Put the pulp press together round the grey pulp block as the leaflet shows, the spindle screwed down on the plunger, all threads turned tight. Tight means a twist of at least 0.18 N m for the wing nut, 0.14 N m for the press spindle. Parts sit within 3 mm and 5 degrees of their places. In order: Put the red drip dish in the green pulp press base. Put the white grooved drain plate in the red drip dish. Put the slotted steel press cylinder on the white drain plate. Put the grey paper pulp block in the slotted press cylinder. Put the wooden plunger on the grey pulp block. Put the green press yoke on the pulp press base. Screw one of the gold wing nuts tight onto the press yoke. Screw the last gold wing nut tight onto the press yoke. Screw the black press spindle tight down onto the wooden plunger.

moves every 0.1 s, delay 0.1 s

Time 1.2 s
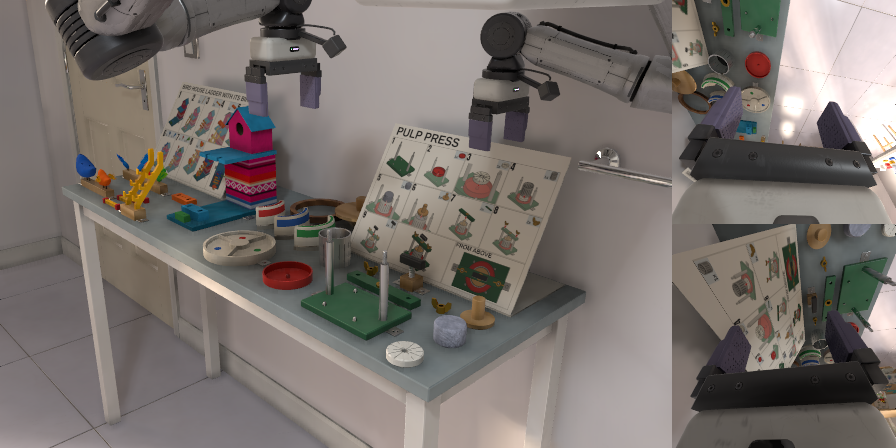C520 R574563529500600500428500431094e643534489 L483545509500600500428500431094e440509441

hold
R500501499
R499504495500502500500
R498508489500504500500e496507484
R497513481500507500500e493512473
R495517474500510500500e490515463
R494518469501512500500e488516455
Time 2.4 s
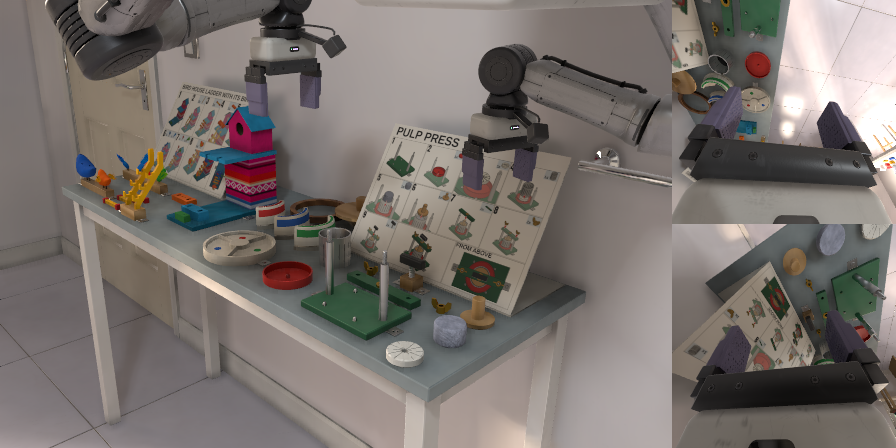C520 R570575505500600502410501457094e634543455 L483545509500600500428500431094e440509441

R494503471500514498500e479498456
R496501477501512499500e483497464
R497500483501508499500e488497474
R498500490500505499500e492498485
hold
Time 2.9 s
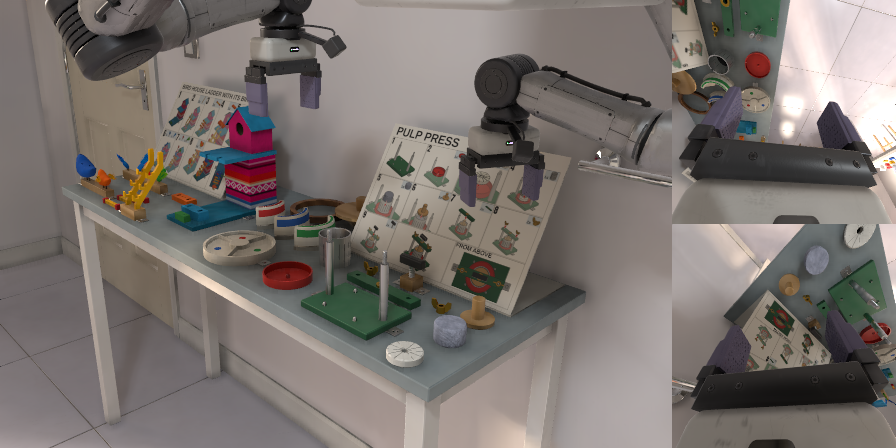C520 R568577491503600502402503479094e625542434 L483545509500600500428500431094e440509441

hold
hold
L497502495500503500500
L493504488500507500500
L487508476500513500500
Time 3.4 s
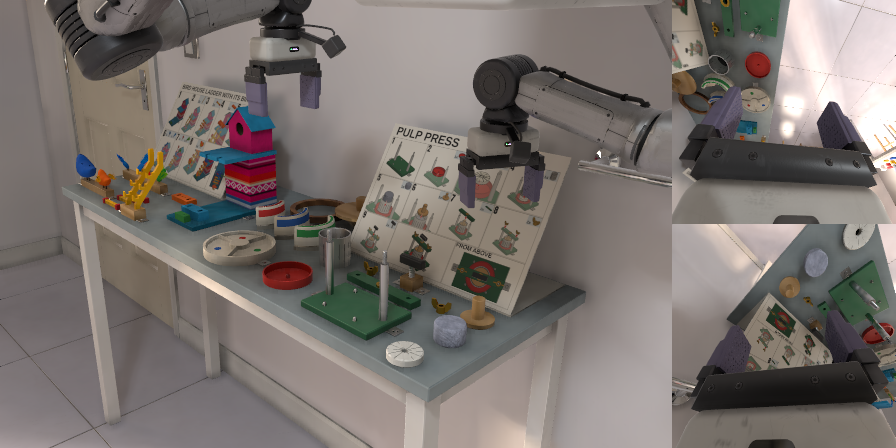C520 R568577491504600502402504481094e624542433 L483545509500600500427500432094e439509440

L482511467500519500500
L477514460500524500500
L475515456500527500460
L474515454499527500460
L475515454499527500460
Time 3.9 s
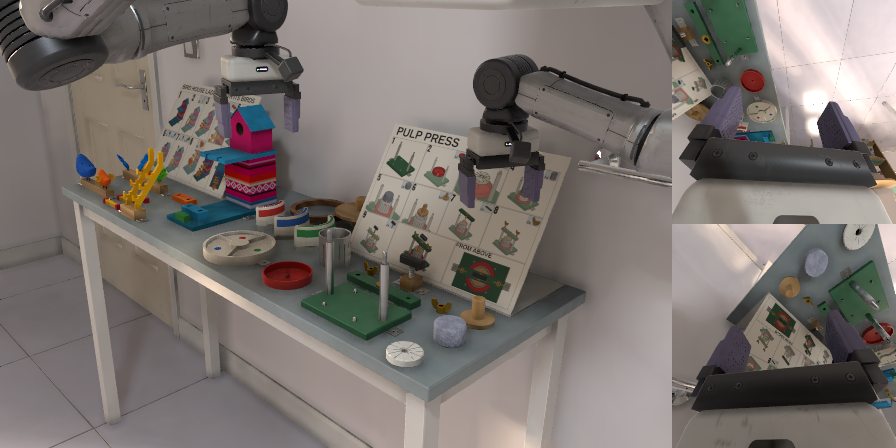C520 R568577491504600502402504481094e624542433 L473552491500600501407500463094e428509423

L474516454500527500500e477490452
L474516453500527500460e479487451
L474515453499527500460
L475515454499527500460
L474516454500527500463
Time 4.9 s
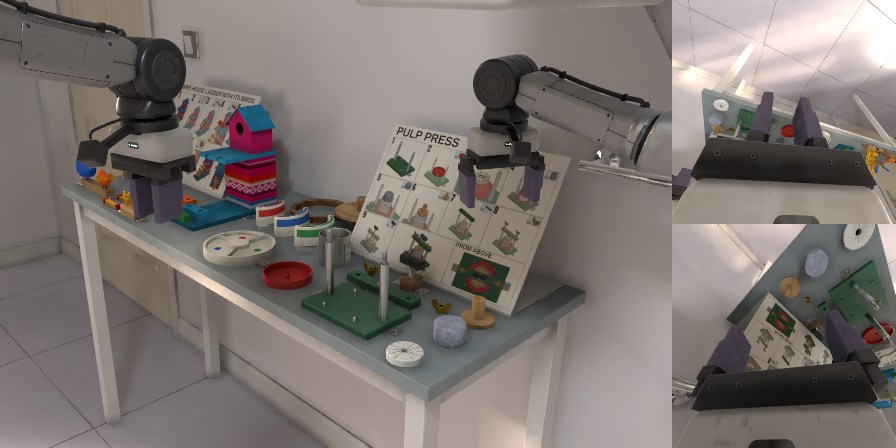C520 R568577490504600502402504481094e624542433 L447568441500600500419500558028e414496371

L475516454499527500500
L475515455500526500500
L476514457500525500500e506480467
L479512462500523500500
L484509474500516500500
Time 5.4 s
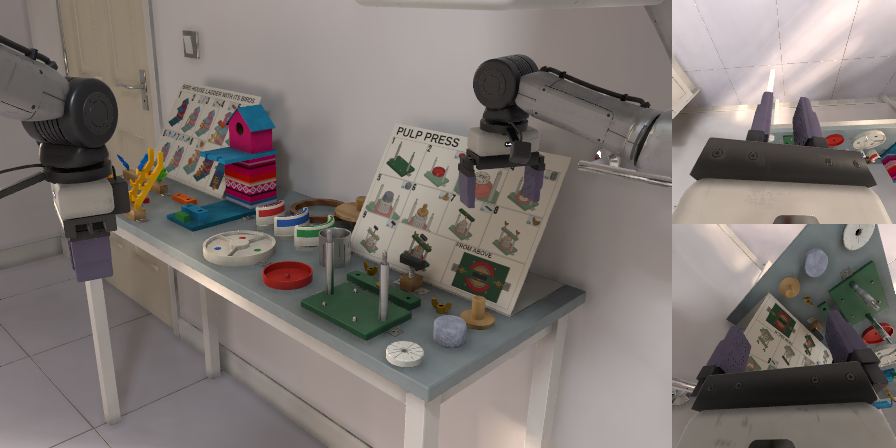C520 R568577490504600502402504481094e624542433 L434576417500600500456500590028e417487350

L491506483500510500500
L496502492500505500500
hold
hold
L500500501
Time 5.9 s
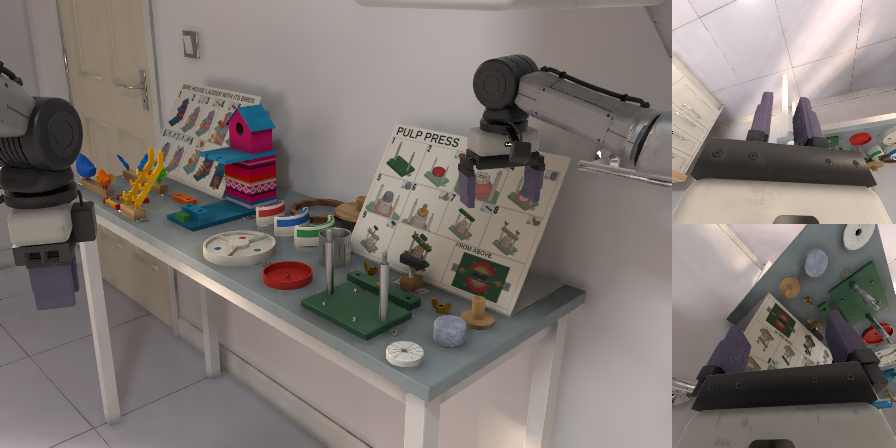C520 R568577490504600502402504481094e624542433 L430579408500600500472500596028e419483344

hold
B501500495
B501500487
B502500478
B504500469
B505500460
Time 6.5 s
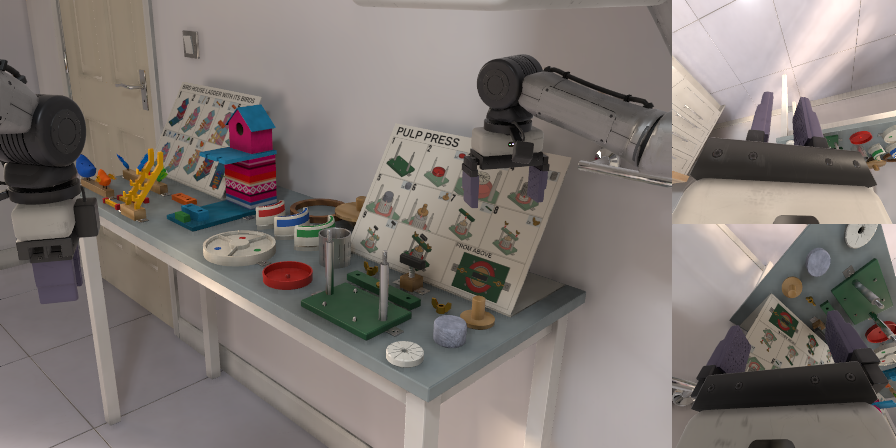C520 R570577490504600502401504484094e624542431 L429579413500600500475500597028e416483349

B506500452
B507501445
B508501438
B509501432
B509502427
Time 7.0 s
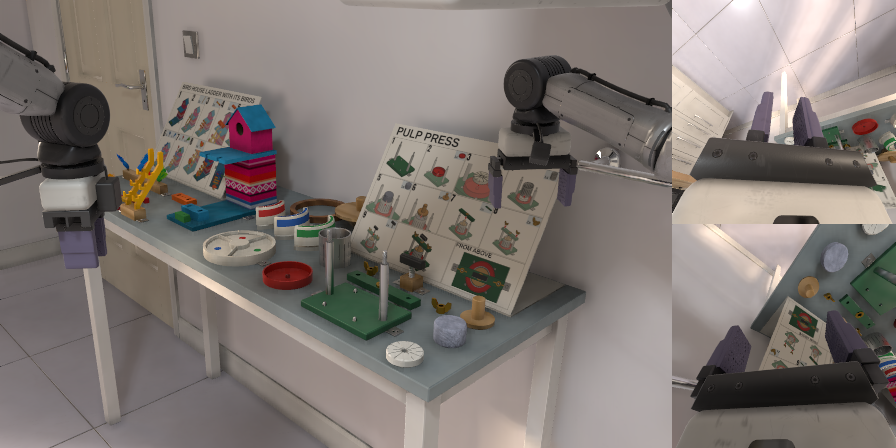C520 R580577488504600501400504503094e622542419 L427579438500600500494500600028e403483377

B510503423
B510504420
B510504418
B510505417
B510506416
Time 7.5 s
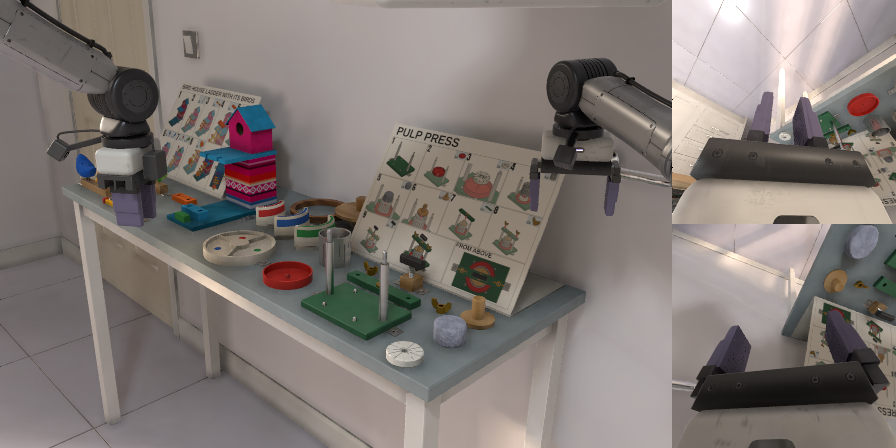C520 R594577480504600500405504531094e615542402 L433579475500600500522500597028e393483424

B510506417
B509506420
B507506424
B507506427
B506506432
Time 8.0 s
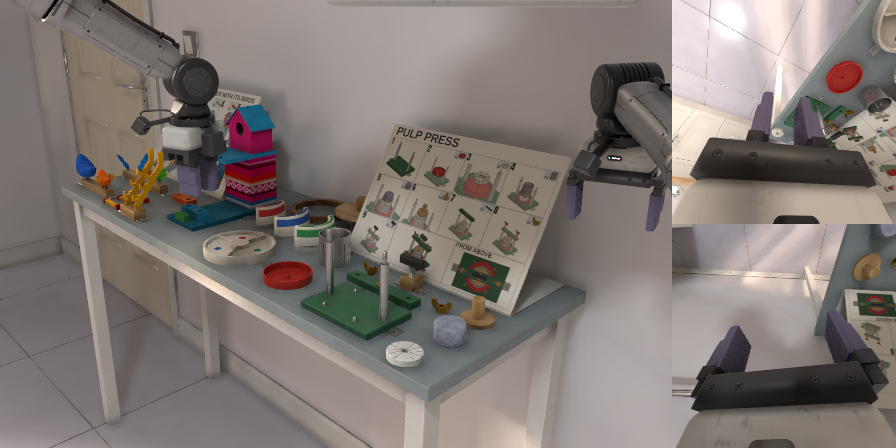C520 R603577467504600499418504558094e600542386 L449579510500600500550500587028e395483473

B505506439
R499500499 B504506446
B503505453
B503504461
B502503470
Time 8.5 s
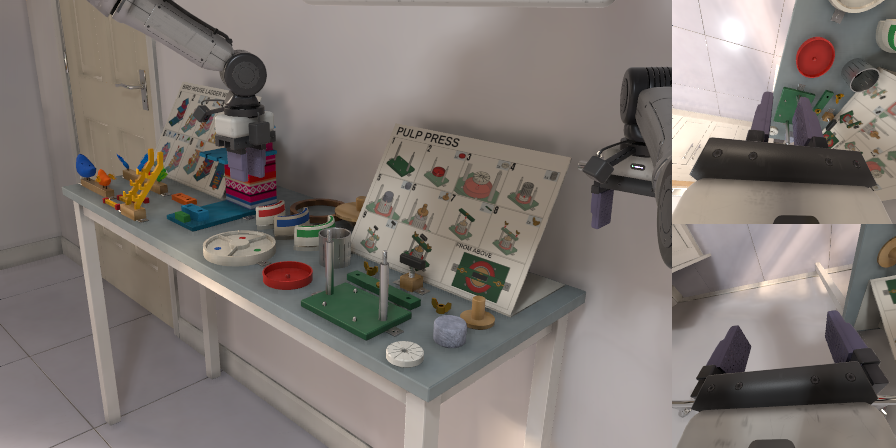C520 R607577455503600498433504574094e586542377 L465579531500600500568500573028e405483506

B501502479
B501501488
hold
hold
hold
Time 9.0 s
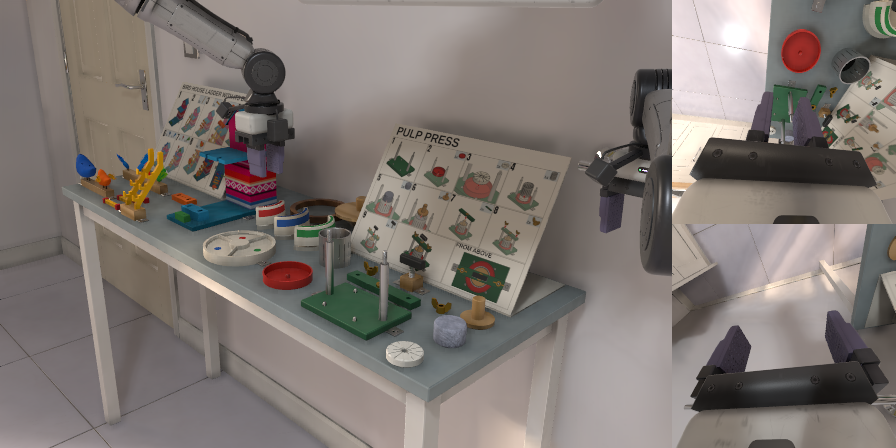C520 R608577451503600498438504579094e582542375 L472579536500600500573500569028e409483516

hold
L500506500
L500513500
L500525499
L500536500
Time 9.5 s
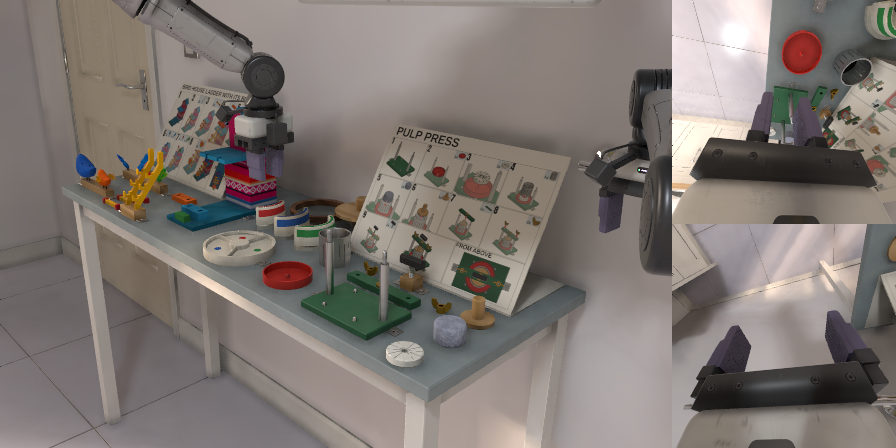C520 R608577451503600498438504578094e582542375 L472583536500600500573500569028e411486517

L500546499
L500551499
L499553499
L500551500
L500547500
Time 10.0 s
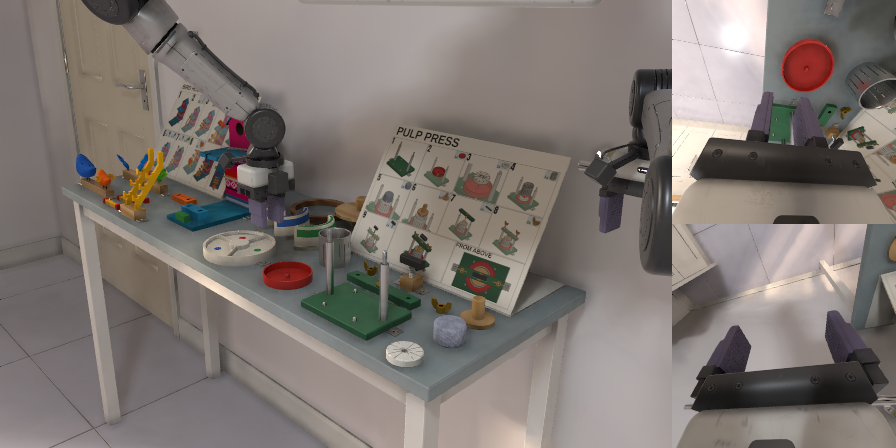C520 R608577451504600498438504578094e582542375 L471606536500600499573500569028e419498521

L500541499e521525503
L500529499e516517503
L500517501501499500500
L499508500
hold
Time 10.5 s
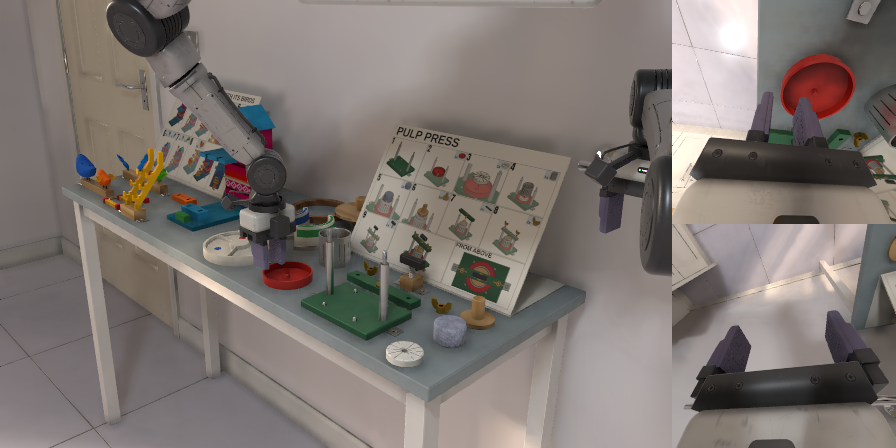C520 R608577451504600498438504578094e582543375 L472624536500600500572500569028e428510522

L500500500
hold
L500501500
L500504500
L500509500
L500515500
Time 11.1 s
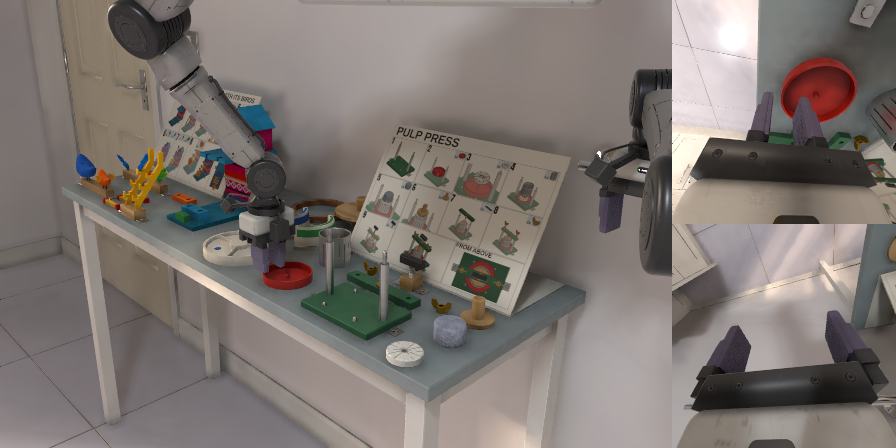C520 R608577451503600498438504578094e582542375 L471626536500600500572500569028e429511522

L500518500
L499515500
L500510500
L500505500
hold
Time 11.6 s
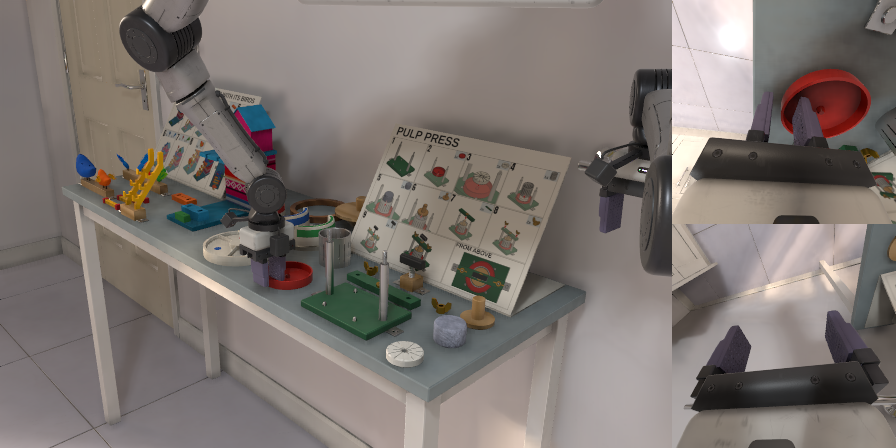C520 R608577451503600498438504578094e582542375 L471633536500600500572500569028e433516522

hold
L500499500500500500472
hold
hold
hold
hold
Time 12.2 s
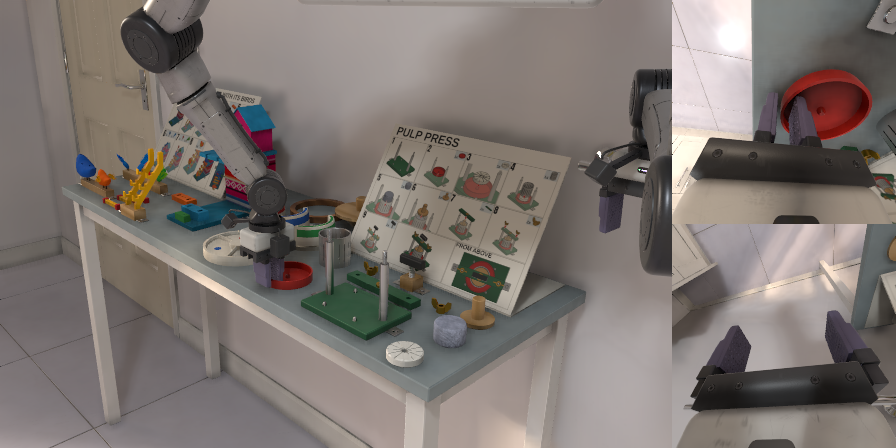C520 R608577451503600498438504578094e582542375 L471633536500600500572500569014e433516522

hold
hold
hold
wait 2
L500494500
L500485500
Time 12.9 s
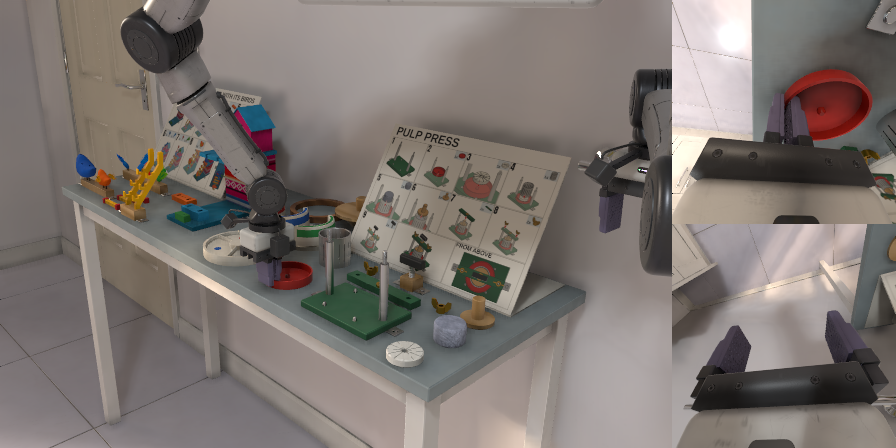C520 R608577451503600498438504578094e582542375 L471633536500600500572500569005e433516522

L499471501
L499459501
L499449500
L500446499
L502444498
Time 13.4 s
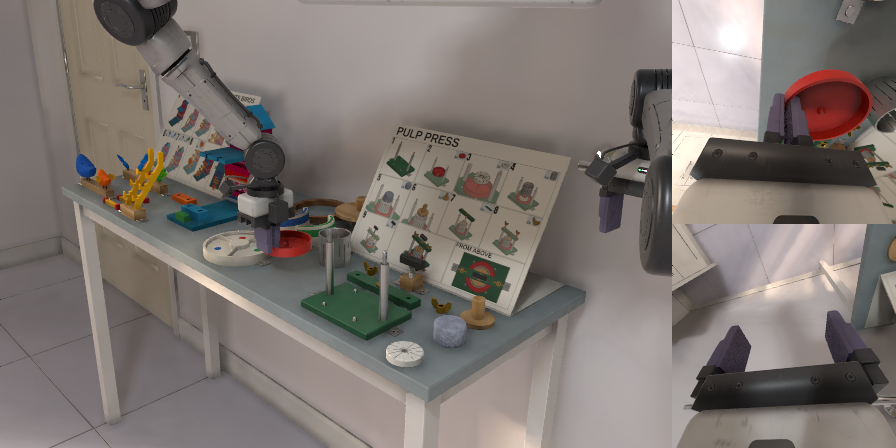C520 R608577451503600498438504578094e582542375 L471613536500600500572500569005e424505522

L504445496
L511453488
L519464479
L529479469e504501504
L535490463e514513509
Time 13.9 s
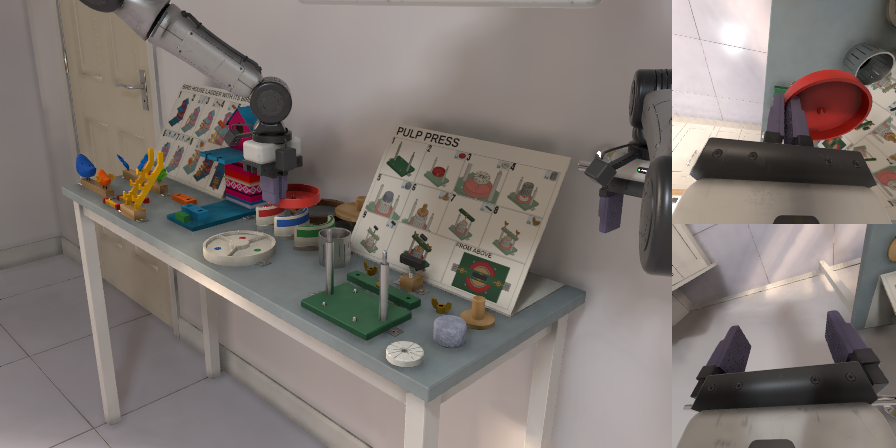C520 R608577451503600498438504578094e582542375 L477589529500600500572500569005e414492519

L539497459
L538500457
L537505458
L535511462
L528523470
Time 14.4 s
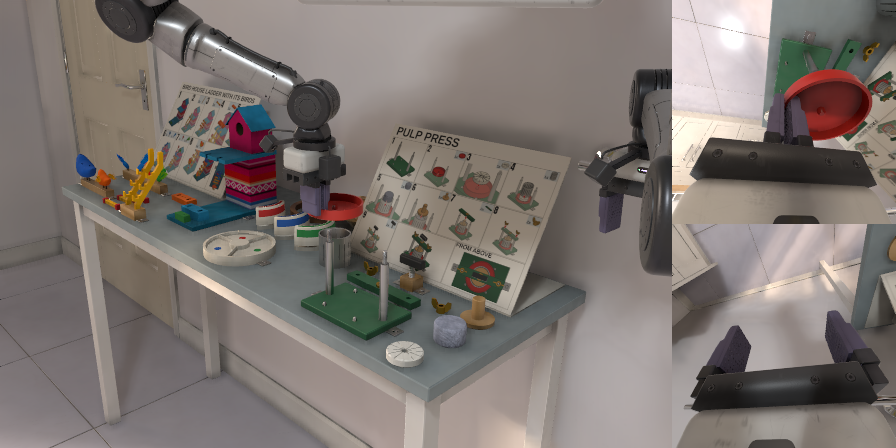C520 R608577451503600498438504578094e582542375 L497589508500600500572500569005e424504523

L519536478500501500500
L510547488
L504552495e520524494
L500551500
L500546501
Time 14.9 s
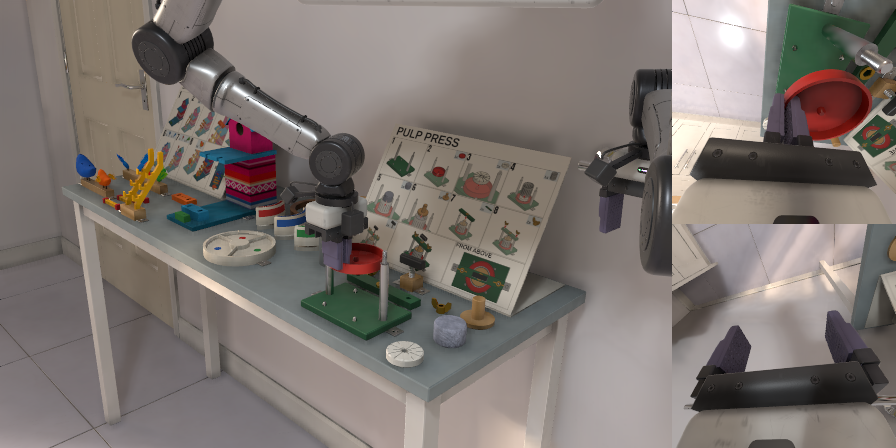C520 R608577451504600498438504578094e582542375 L505614501500600500573500569005e439523521

L499534500
L500520500
L500509500
hold
hold
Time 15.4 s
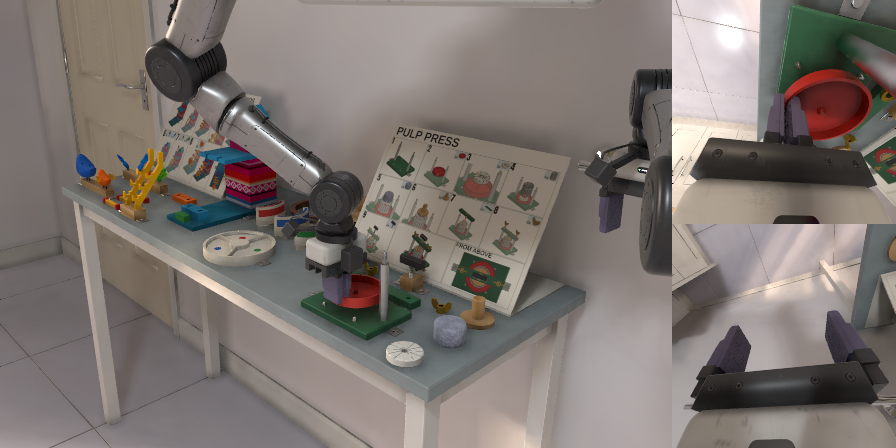C520 R608577451503600498438504578094e582542375 L504625500500600500573500569005e443527518

L500499501
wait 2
L500501500
L500503500
L500505501
L500506501
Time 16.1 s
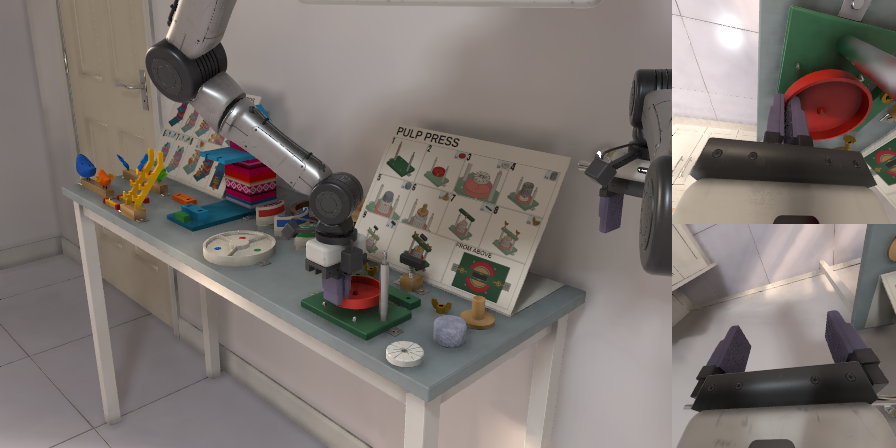C520 R608577451503600498438504578094e582542375 L504625501500600500573500569005e443528518

L500505500
L500505500
L500505500
L500505500
L499505500
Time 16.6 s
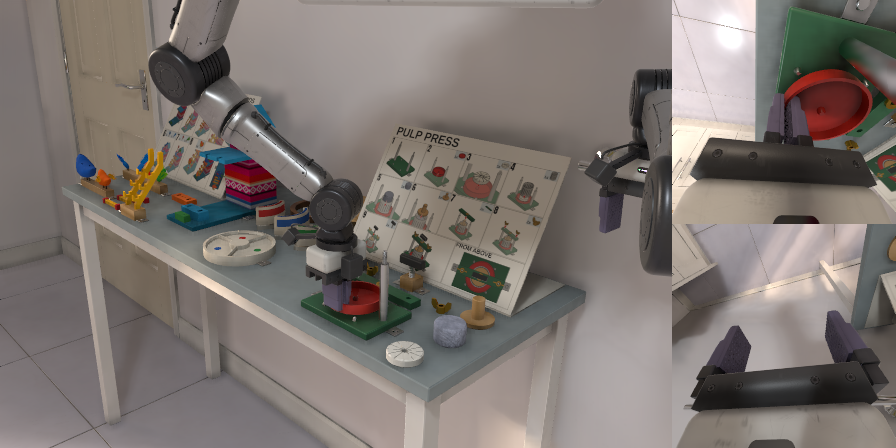C520 R608577451503600498438504578094e582542375 L504628501500600500573500569005e445529518

L499505500
L500505500
hold
L500500500
hold
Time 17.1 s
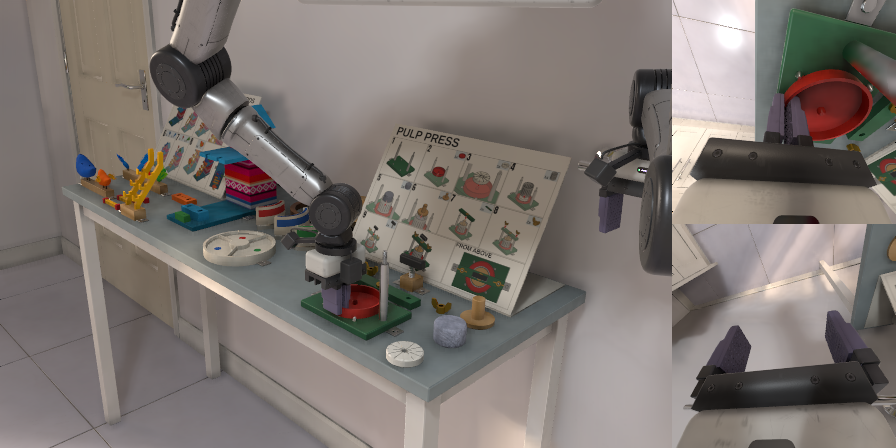C520 R607577451503600498438504578094e582542375 L504630501500600500573500569005e445530517

hold
hold
hold
hold
L500500500500500500515
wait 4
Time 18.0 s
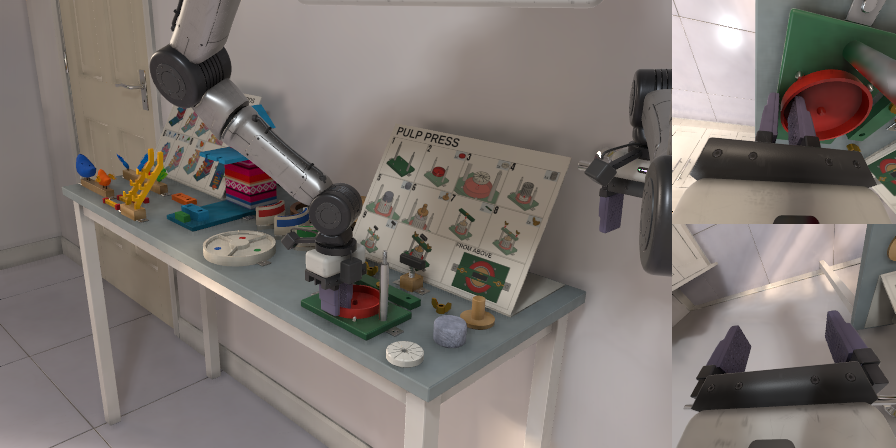C520 R608577451503600498438504578094e582542375 L504630501500600500573500569020e445530517

hold
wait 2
L500494500
L500485500500498500500
L500472500500491500500
L500460500500484500500
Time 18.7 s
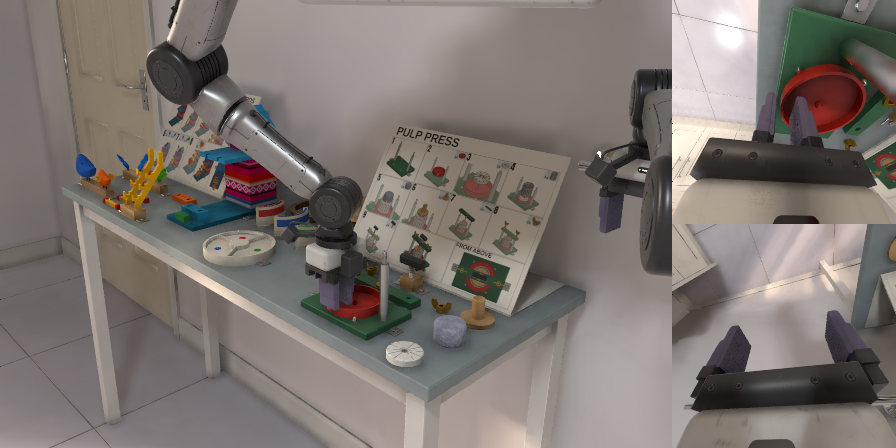C520 R608577451503600498438504578094e582542375 L504626501500600500571500571020e444528517

L501452499500479500500
L503448497500475500500
L509453489500472500500
L517463481500471500540e500506494
L527477471500472500540
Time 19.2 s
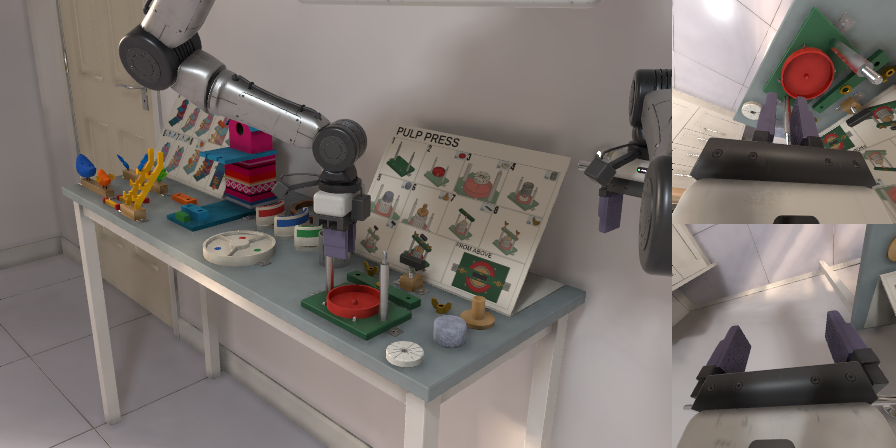C520 R607577451503600498438504578094e582543375 L508599497500600500530500595020e434523516

L534488464500472500540
L537496459499473500540
L537502459499473500540
L533512464500473500536
L527522470500472500500
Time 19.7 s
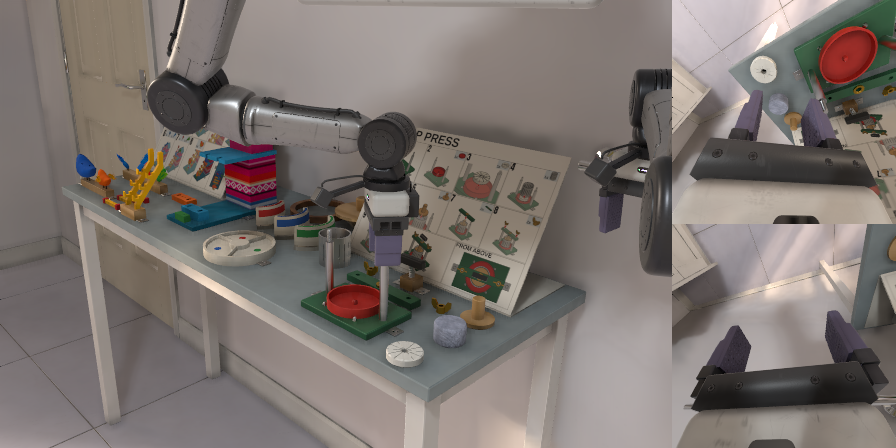C520 R608577451504600498438504578094e582543375 L525597479500600500485500599054e446538506

L518535479500472500500e517521467
L510546488500473500500e511515471
L503549496501475500500e506511475
L500545499500479500500
L500533501500485499500
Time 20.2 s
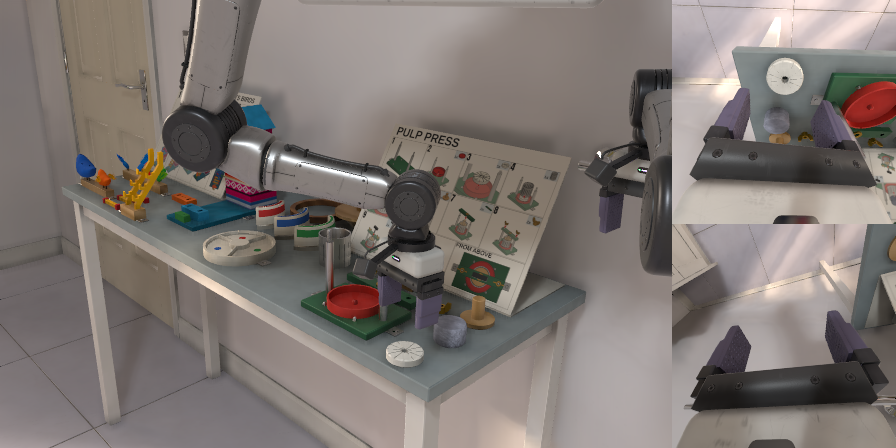C520 R608577451503600498438504578094e582542375 L532618471499600500440500580077e455549489

L500520501500491499500
L499509500
L500503500500499500500
hold
hold
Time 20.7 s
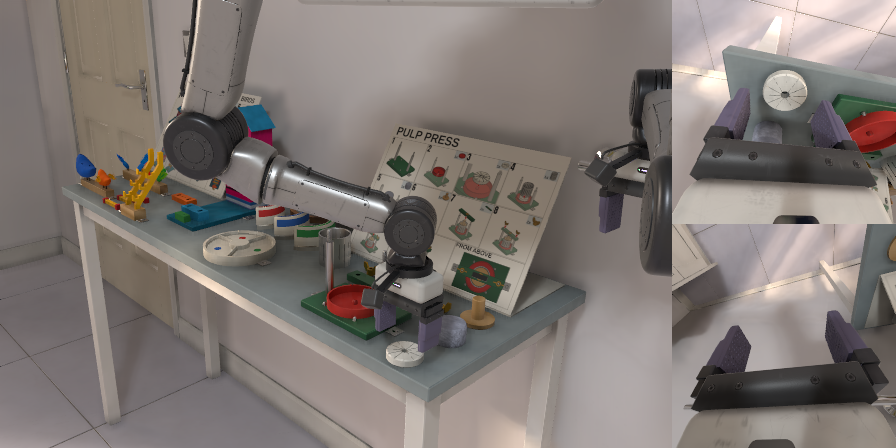C520 R608577451503600498438504578094e582543375 L532626471500600500431500572077e457551484

L499504501
L499509501
L500515501
L501519501
L500516501
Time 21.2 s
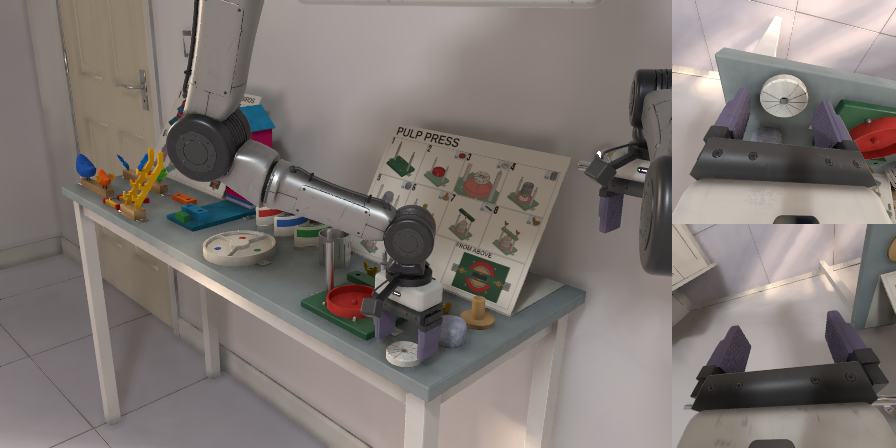C520 R608577451503600498438504578094e582543375 L532632472500600500431500572077e459552484

L499510500
L500505500
hold
hold
L500499500500500500474
hold
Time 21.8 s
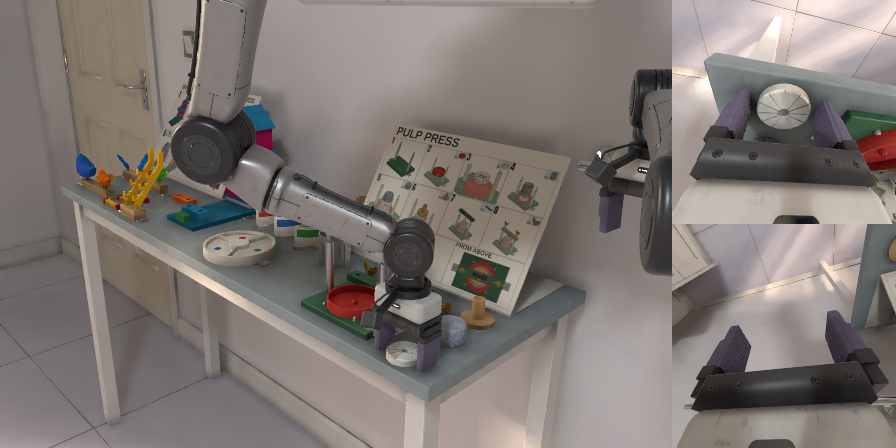C520 R608577451503600498438504578094e582543375 L532635472500600500431500572077e460552483

hold
hold
hold
hold
hold
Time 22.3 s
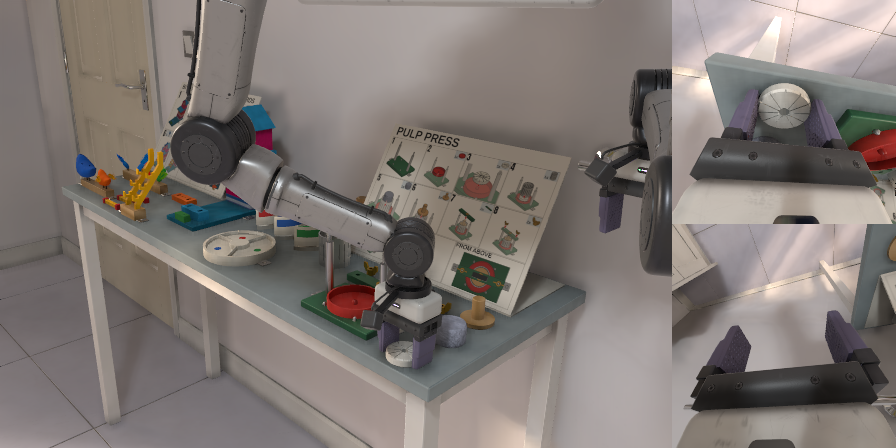C520 R608577451503600498438504578094e582543375 L532635472500600500431500572058e460552483

hold
L500494500500500500504
L500486500
L500474500
L500462500e489494509
L500453500e488493510
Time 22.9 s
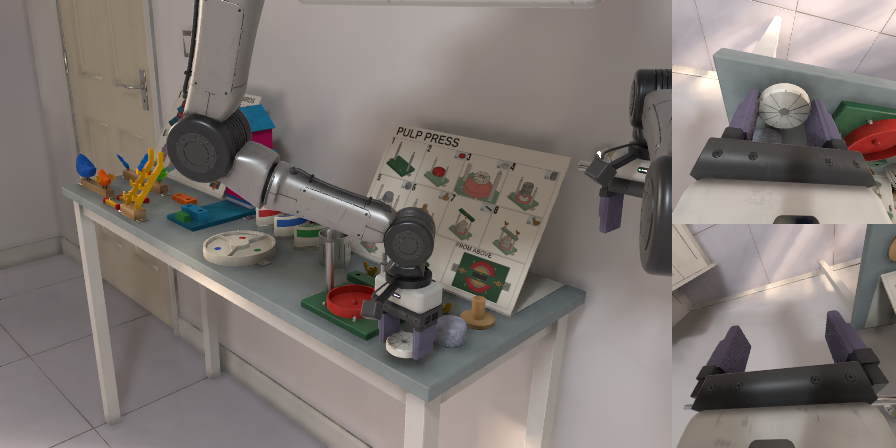C520 R608577451503600498438504578094e582543375 L532629472500600500431500572058e457551484

L500449501e489494509
L498448503e490494509
L496451508e490493512
L491460519e487490516
L486471529e483486520
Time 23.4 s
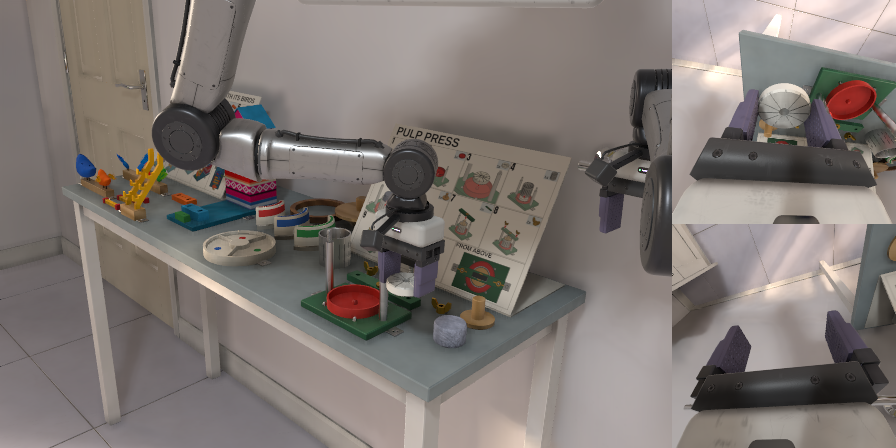C520 R608577451503600498438504578094e582542375 L531603473500600500431500572058e451548489

L480483539e478481523
L477493546e475477524
L476500548
L476504548
L479513541501500500500
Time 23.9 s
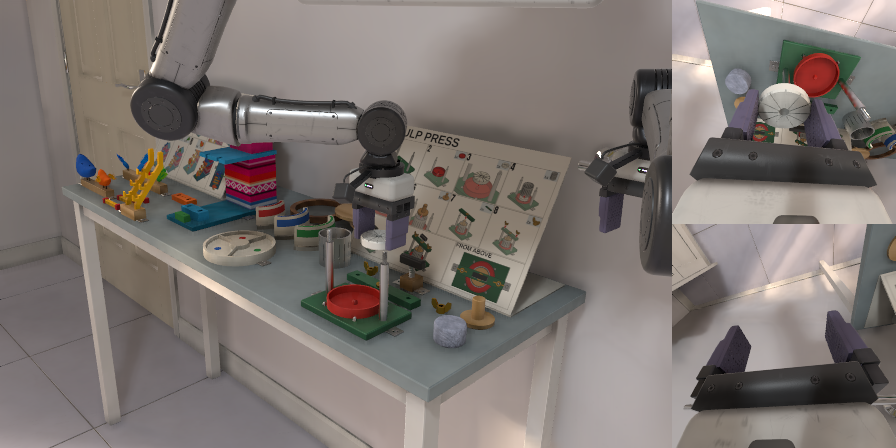C520 R608577451503600498438504578094e582542375 L520594494500600499431500572058e440537500

L484523533
L490536521
L495545511
L498547503
L499543500
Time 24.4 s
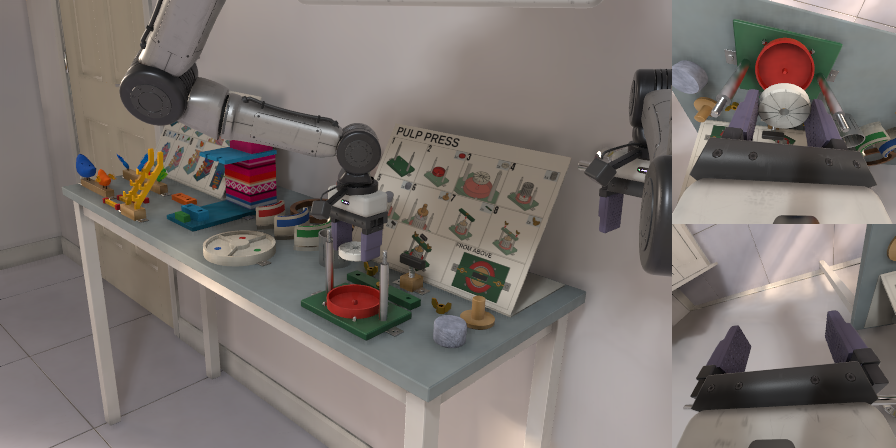C520 R607577451503600498438504578094e582542375 L513609509500600500431500572058e437534502

L500531500e510508497
L500519499
L500508500
hold
hold
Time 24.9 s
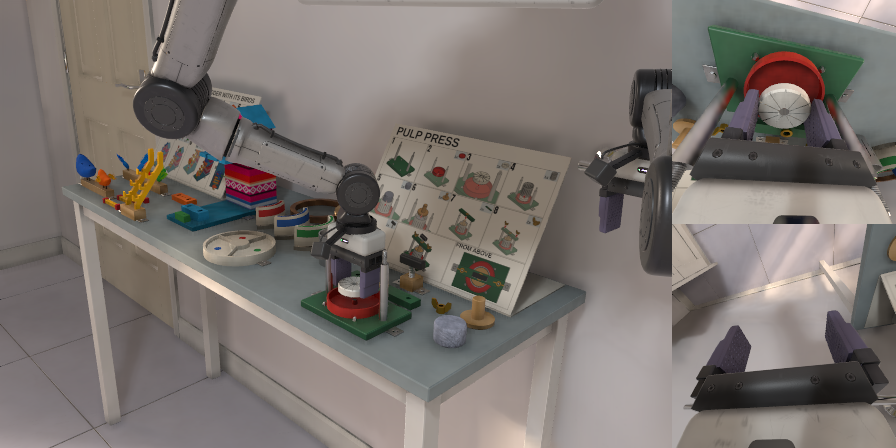C520 R608577451503600498438504578094e582543375 L513624509500600500431500572058e441538500

hold
L500500500
L500502501
L500505501
L501506501
L501505500
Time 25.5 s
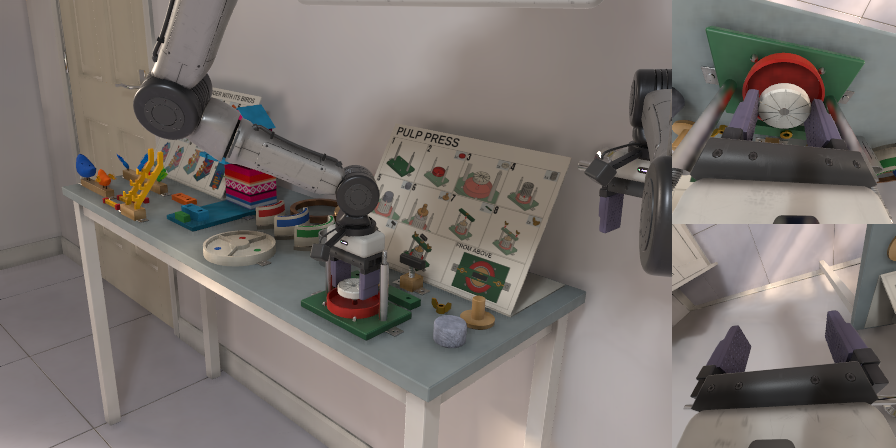C520 R608577451503600498438504578094e582543375 L512625509500600500431500572058e442539500

L500505500
L500505500
L500505500
L501505500
L500505500
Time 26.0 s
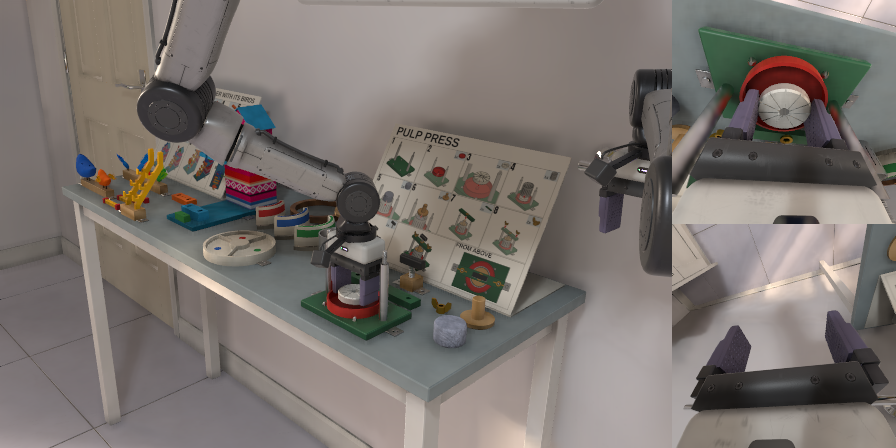C520 R608577451503600498438504578094e582543375 L513628509500600500431500572058e443540500

L499505500
L499505500
L500504500
L500504500
L500500500
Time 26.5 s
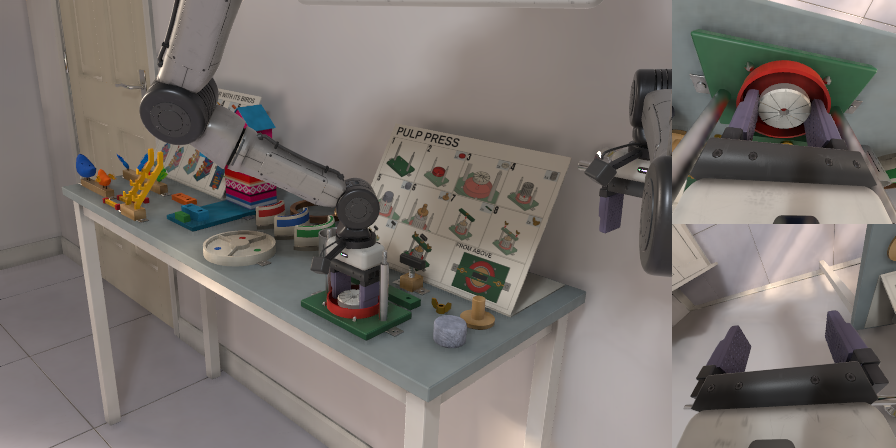C520 R608577451503600498438504578094e582543375 L513630509500600500431500572058e444540499

hold
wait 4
L500500500500500500510
L500500500500500500507
hold
hold
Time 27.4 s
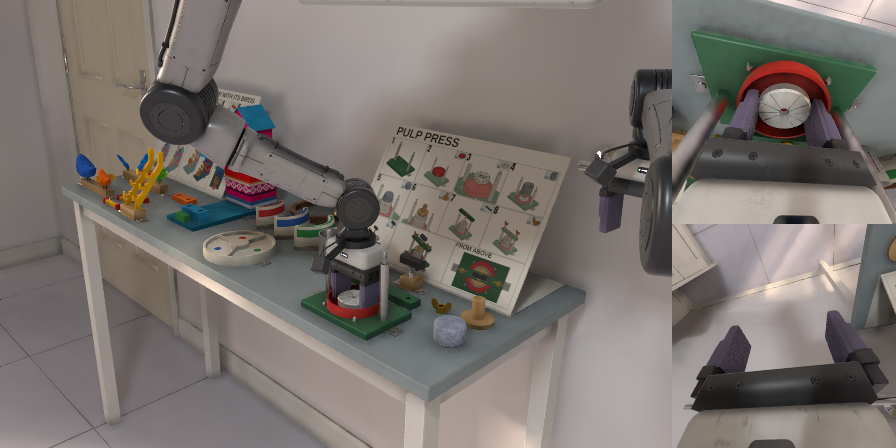C520 R608577451503600498438504578094e582543375 L513630509500600500431500572061e444541499

hold
hold
hold
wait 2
L500493500
L500484500
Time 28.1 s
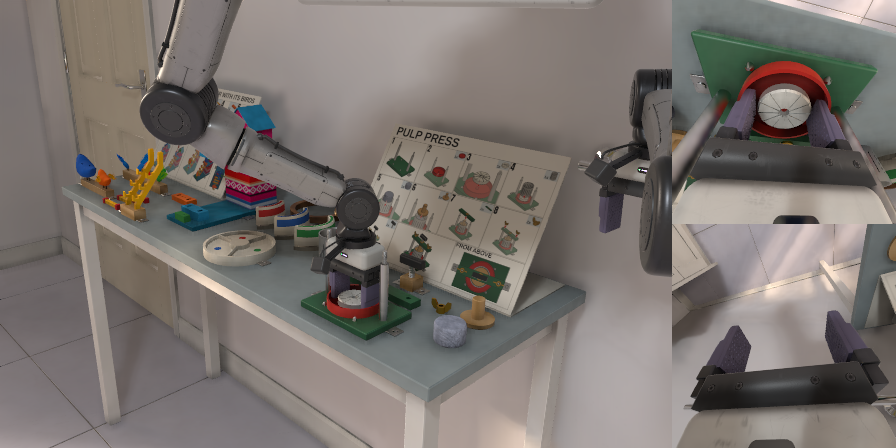C520 R608577451503600498438504578094e582543375 L513630509500600500431500572065e444541499

L500470501
L500458501
L500450500
L500446501
L499447507
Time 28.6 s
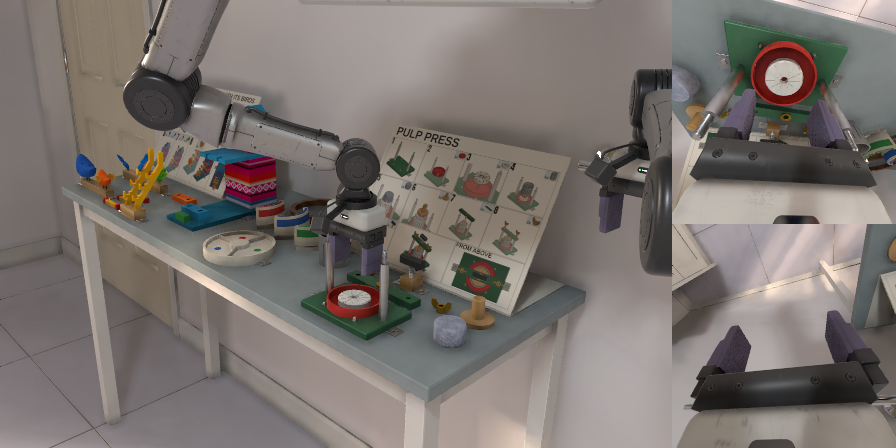C520 R608577451503600498438504578094e582543375 L513610509500600500431500572065e437535502

L497452517e489480518
L495464531
L493477543499500500520
L492489551
L491496555
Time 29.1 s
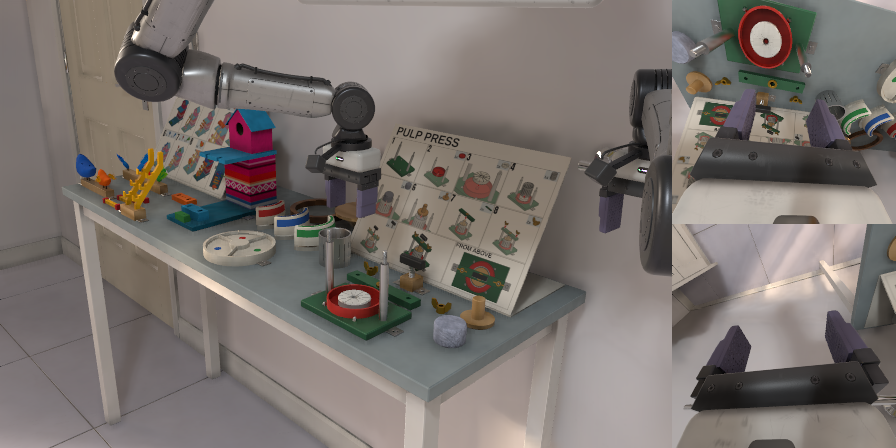C520 R608577451503600498438504578094e582542375 L510591524500600500431500572065e432526510

L491499557
L491500557
L491503556
L492508554
L493519544
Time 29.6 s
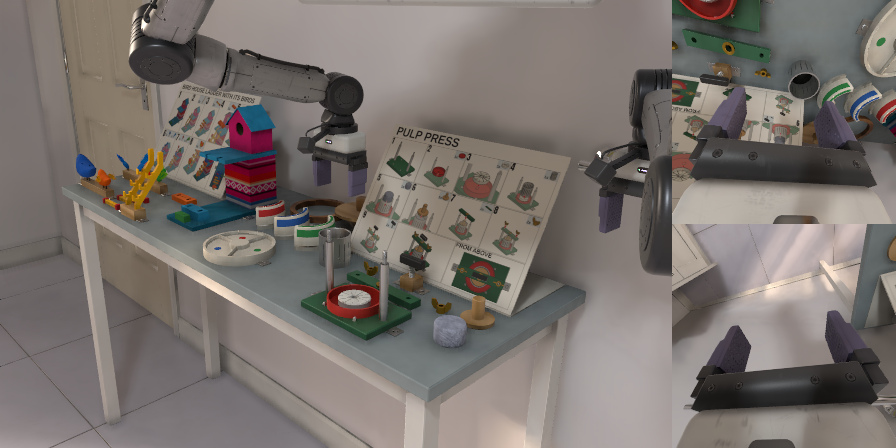C520 R607577451503600498438504578094e582542375 L504592556500600499431501572085e436520520

L494530532
L497540517
L499544507
L500536501
L500523499
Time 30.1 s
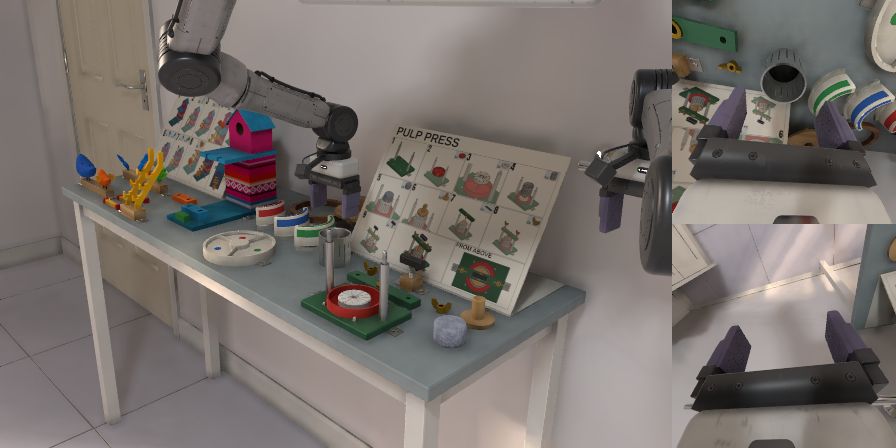C520 R608577451504600498438504578094e582542375 L502609566500600499431501572085e444525521

L500511499
hold
hold
hold
L500506500
L501514501e507503501
